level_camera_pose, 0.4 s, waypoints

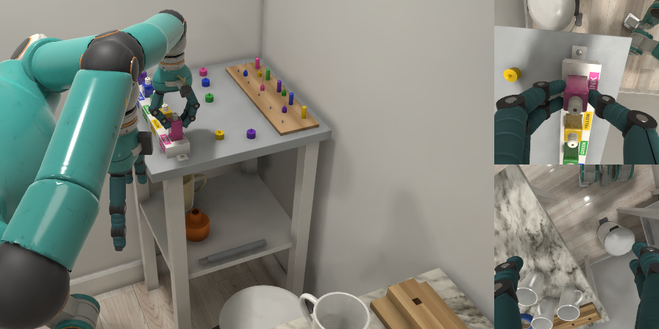R -170 605 692, 0 100 0, 0 0 100, 126, tips 0 -75 146, 12 74 147, -12 74 147. L -153 768 1178, 0 100 0, -90 0 -44, 23, tips 0 20 145, 12 -20 146, -12 -21 146. Base. Camera 847, 1 60 80, 100 -2 0
R458651423500600500500500600126t500500500i500500500m500500500 L462692544500600500410500456023t500500500i500500500m500500500 B500500500

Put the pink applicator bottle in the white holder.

L462694544500600500410500456008t500490496i500508497m500509497
